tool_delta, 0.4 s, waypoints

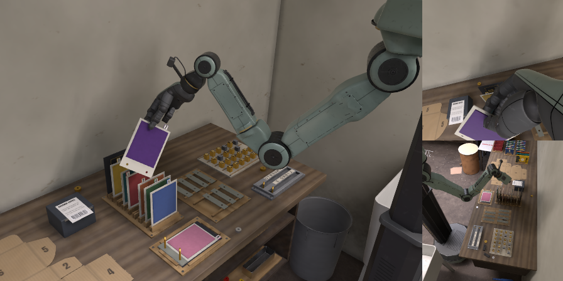R -172 546 1097, -47 69 -54, -40 38 83, 0, tips 20 47 149, 32 65 150, 9 66 149, -14 51 67. Base. Camera 899, 2 48 88, 100 -3 0

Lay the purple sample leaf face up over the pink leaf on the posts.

R417474526515529540500t503520492i497489496m498491496r500499500 B500500500
